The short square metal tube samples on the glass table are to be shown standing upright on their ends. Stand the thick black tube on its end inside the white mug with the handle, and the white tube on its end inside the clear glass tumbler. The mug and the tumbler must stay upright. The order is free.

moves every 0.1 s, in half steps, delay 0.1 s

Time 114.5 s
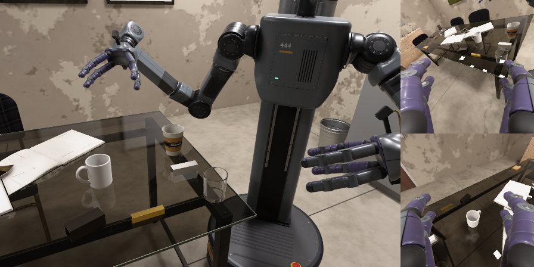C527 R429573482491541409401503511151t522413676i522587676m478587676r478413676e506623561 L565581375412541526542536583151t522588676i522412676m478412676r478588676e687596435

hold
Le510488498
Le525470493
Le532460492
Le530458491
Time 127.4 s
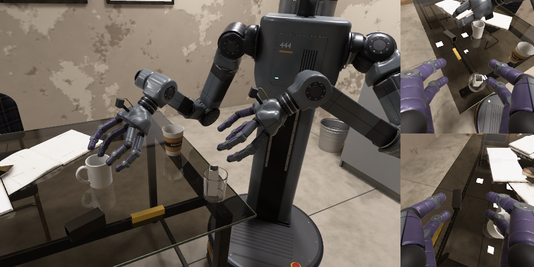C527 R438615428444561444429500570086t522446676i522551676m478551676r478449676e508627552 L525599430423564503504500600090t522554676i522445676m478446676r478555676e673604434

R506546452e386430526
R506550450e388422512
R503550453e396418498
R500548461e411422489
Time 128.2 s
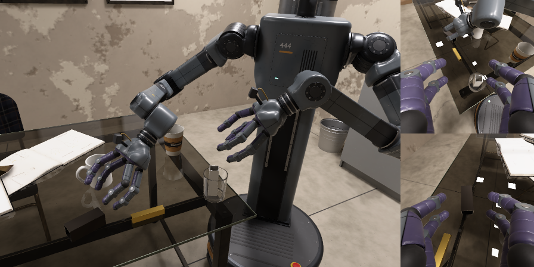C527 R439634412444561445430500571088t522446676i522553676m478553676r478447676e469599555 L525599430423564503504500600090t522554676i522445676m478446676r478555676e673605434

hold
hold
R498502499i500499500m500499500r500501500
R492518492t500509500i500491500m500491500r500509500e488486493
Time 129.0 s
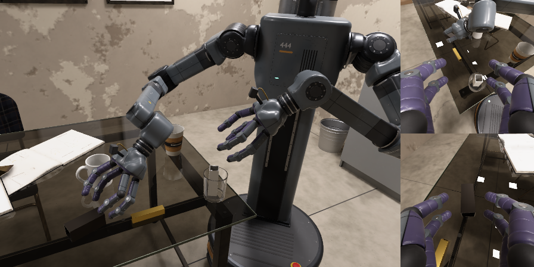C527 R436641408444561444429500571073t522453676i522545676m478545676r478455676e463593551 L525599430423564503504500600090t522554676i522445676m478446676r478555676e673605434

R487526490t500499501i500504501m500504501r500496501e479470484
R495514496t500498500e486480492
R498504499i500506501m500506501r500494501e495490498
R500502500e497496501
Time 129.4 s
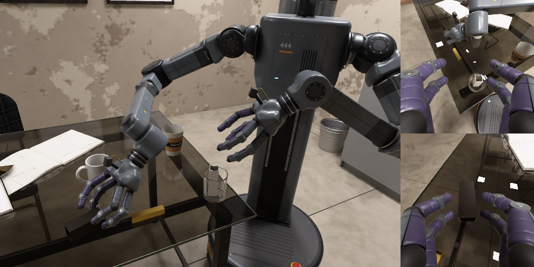C527 R433648405444561444429500570064t522458676i522541676m478541676r478459676e458587547 L525599430423564503504500600090t522554676i522445676m478446676r478555676e673605434

hold
hold
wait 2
Rm500490500r500510500
Rm500494502r500506502
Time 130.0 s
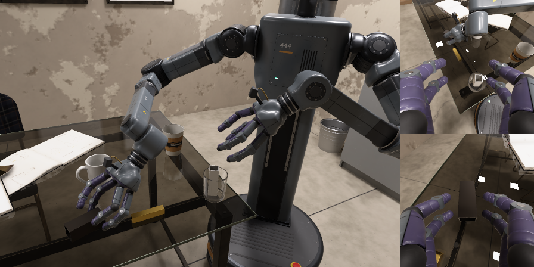C527 R433648405445561444429500570068t522457676i522543676m478543676r478457676e458586547 L525599430423564503504500600090t522554676i522445676m478446676r478555676e673605434

Rm500486498r500514498
Rm500486497r500514497
Rm500486497r500514497
Rm500486496r500514496
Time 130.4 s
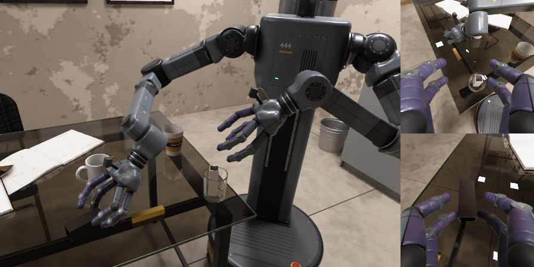C527 R433648405445561444429500570068t522457676i522543676m478530675r478470675e458586547 L525599430423564503504500600090t522554676i522445676m478446676r478555676e673605434

Rm500486496r500514496
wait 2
R500478500
R500452500
R501426498
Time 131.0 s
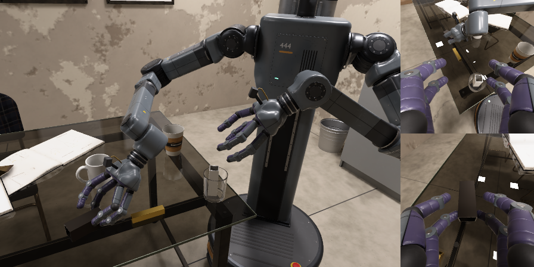C527 R433647405445562444429500570067t522457676i522543676m478527675r478473675e458585547 L525599430423564504504500600090t522554676i522445676m478446676r478555676e673605434

R502410501
R500410500
R500422500
R500440500
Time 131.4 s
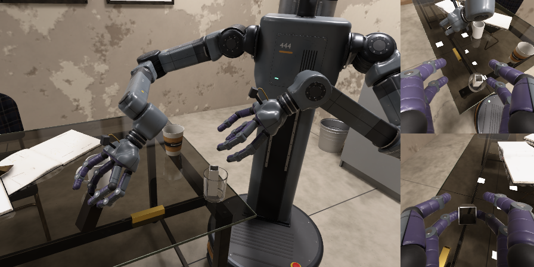C527 R433629405445561444429500570068t522457676i522543676m478527675r478473675e454575547 L525599430423564504504500600090t522554676i522445676m478446676r478555676e673605434

R500458500
R500480500
hold
R500498500
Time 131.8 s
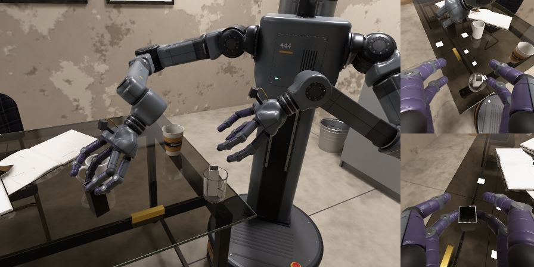C527 R433620405445562444429500570068t522457676i522543676m478527675r478473675e452570547 L525599430423564504504500600090t522554676i522445676m478446676r478555676e673605434

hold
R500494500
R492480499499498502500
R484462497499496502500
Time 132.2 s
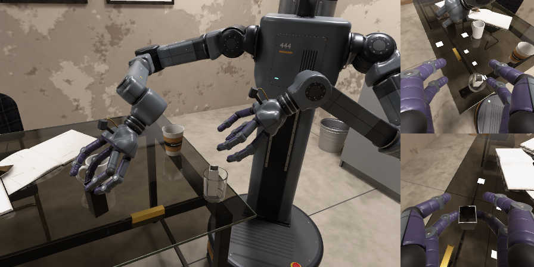C527 R433619405445561444429500570068t522457676i522543676m478527675r478473675e452570547 L525599430423564503504500600090t522554676i522445676m478446676r478555676e673605434

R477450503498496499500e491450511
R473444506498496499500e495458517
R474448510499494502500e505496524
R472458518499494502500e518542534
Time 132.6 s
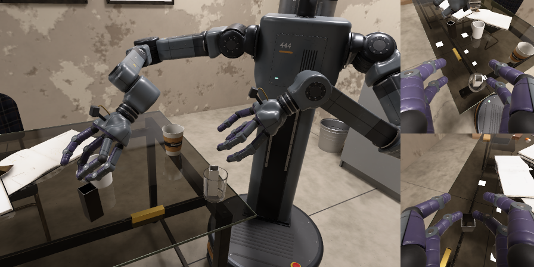C527 R428609405446560441427500568068t522457676i522543676m478517672r478483672e450562550 L525599430423564504504500600090t522554676i522445676m478446676r478555676e673604434

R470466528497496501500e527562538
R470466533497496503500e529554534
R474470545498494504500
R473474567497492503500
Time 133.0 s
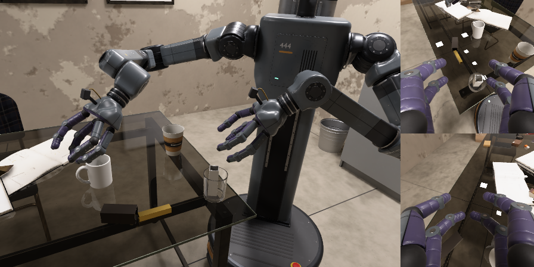C527 R421600411448559438424500564068t522457676i522543676m478514671r478486671e456573558 L525599430423564504504500600090t522554676i522445676m478446676r478555676e673605434

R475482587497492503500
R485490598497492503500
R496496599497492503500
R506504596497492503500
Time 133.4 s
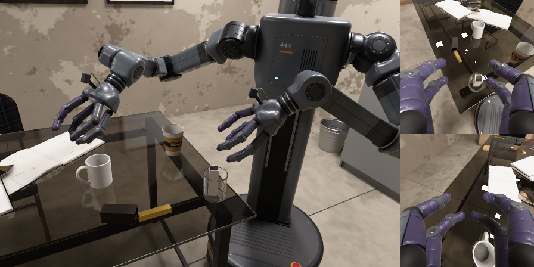C527 R416596429451556433419500559068t522457676i522543676m478514671r478486671e471587573 L525599430423564504504500600090t522554676i522445676m478446676r478555676e673605434

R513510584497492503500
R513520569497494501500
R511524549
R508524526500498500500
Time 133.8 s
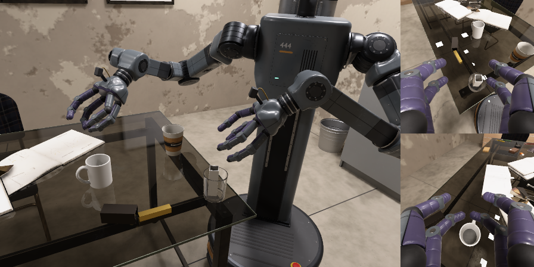C527 R418598448454553429416500554068t522457676i522543676m478514671r478486671e490594588 L525599430423564504504500600090t522554676i522445676m478446676r478555676e673605434

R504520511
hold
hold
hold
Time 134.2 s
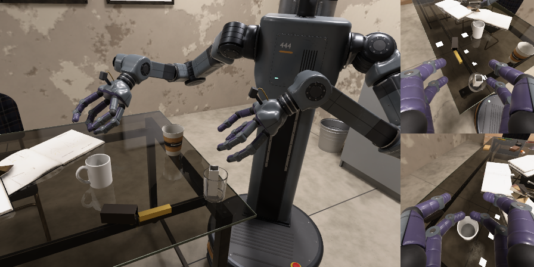C527 R419602452455553429416500554068t522457676i522543676m478514671r478486671e495595591 L525599430423564504504500600090t522554676i522445676m478446676r478555676e673605434

R510508482501508498500m500529505r500470505
R522516466503516497500
R530522452506522496500
R533528445507528494500
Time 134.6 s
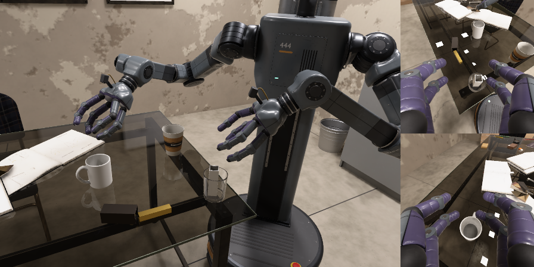C527 R421603448451555432419500558068t522457676i522543676m478534675r478465675e493596588 L525599430423564503504500600090t522554676i522445676m478446676r478555676e673605434

R536528444507534494500
R535526445507536494500r500499500
R532524446508536492500m500501500e421490411
R531524448506534492500e409460410
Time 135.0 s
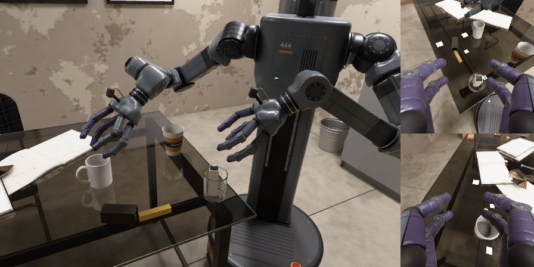C527 R428610437439560448436500576068t522456676i522543676m478543676r478456676e480599573 L525599430423564503504500600090t522554676i522445676m478446676r478555676e673605434

R525522458505528493500e416444422
R518518469504522495500e438452431
R517516472502520495500e464478434
R516518474501520492500e486510433
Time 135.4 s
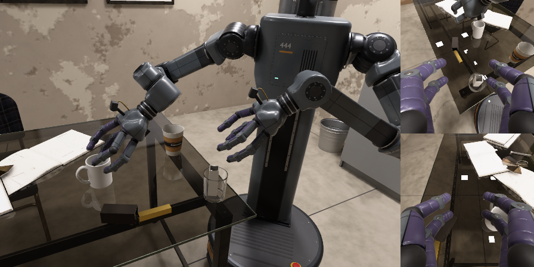C527 R433615428431564465455500589068t522456676i522543676m478543676r478456676e462589555 L525599430423564503504500600090t522554676i522445676m478446676r478555676e673604434

R518520469501522492500e494520430
R519522467503522493500e490506423
R518524464502522495500e486492426
R519528467501522494500e490492428
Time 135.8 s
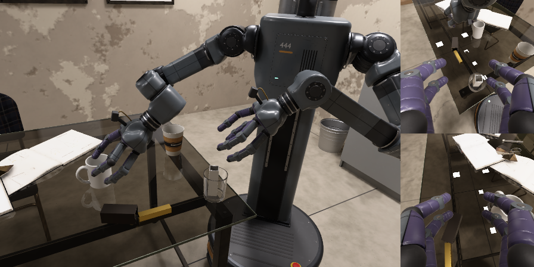C527 R437620422430568479471500596068t522456676i522543676m478543676r478456676e460591539 L525599430423564503504500600090t522554676i522445676m478446676r478555676e673605434

R519530467501522492500e496496429
R517536466501522492500e502500431
R513542466499522493500e508502436 L500500500
R509540475498518495500e509504454
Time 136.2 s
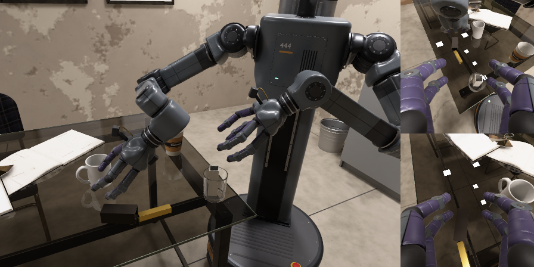C527 R441627414431572493489499599068t522456676i522543676m478543676r478456676e459590522 L525599430423564503504500600090t522554676i522445676m478446676r478555676e672605434

R501530487499510497500e507502475
R499520497501504498500e500498491
R500510500e495492498
R498504499498500499500e496492500
